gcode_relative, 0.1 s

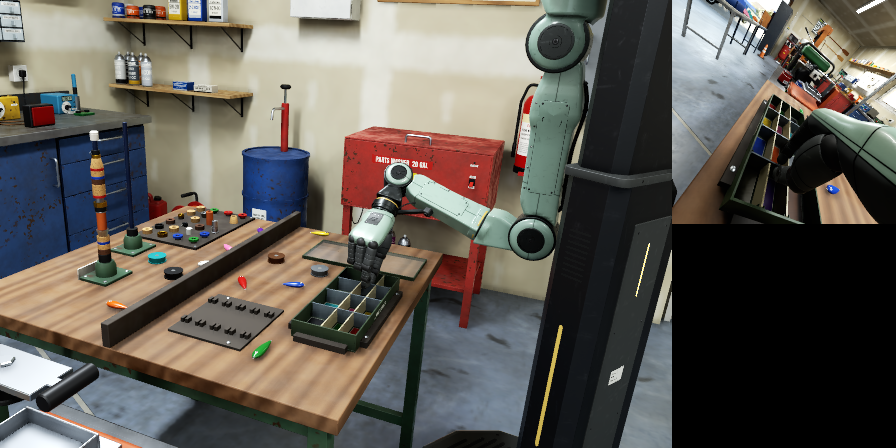R 276 287 44, -6 15 -99, -41 90 17, 0, tips 20 45 149, 22 70 150, 8 54 76, -13 52 67. Base. Camera -627 1018 562, 78 -54 -32, -56 -83 5

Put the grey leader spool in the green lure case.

G91 G1 X9.2 Y1.9 Z8.1 A-0.4 B-0.2 C-0.5 S8.7
M100 (thumb) 0.2 -4.0 0.0
M100 (index) -0.1 3.8 0.1
M100 (middle) 0.0 0.0 2.7
M100 (ring) 0.0 0.2 1.5
